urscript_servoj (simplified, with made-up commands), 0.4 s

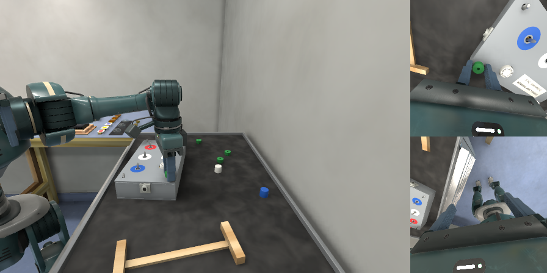R joints 126 7 -81 98 -53 96 -84, 284 52 1300, 0 0 -100, 0 -100 0, 110. L joints 98 80 -82 113 -83 104 101, 374 387 1159, 1 0 -100, -92 39 0, 29. Torso joints 502. Base. Camera 778 105 1457, -65 66 -37, 70 71 3
right: servoj([2.1992, 0.1174, -1.4157, 1.7047, -0.9174, 1.6819, -1.4648])
right: rq_move(0)
left: servoj([1.7187, 1.4018, -1.4350, 1.9722, -1.4408, 1.8166, 1.7558])
left: rq_move(188)
set_torso([0.502])
set_base([0.000, 0.000, 0.0000])

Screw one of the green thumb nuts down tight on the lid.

right: servoj([2.1984, 0.1176, -1.4164, 1.7071, -0.9183, 1.6800, -1.4635])
left: servoj([1.7427, 1.4020, -1.4632, 1.9736, -1.4407, 1.8130, 2.6621])
set_torso([0.503])
